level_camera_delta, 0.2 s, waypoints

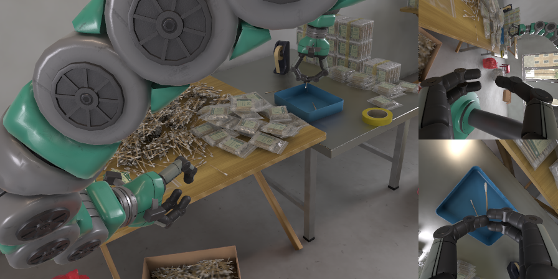R 257 477 1113, -17 99 1, -94 -17 29, 0, tips 0 -7 129, 12 6 131, -12 5 131. L -87 406 531, 55 41 73, 46 -88 14, 21, tips 0 20 130, 12 -19 130, -12 -18 131. Camera 1029, -6 50 86, 99 12 0

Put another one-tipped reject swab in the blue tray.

R518544524509518490500t500502499i500498499m500498499 L500501499500500500499t500499499i500500500m500500500
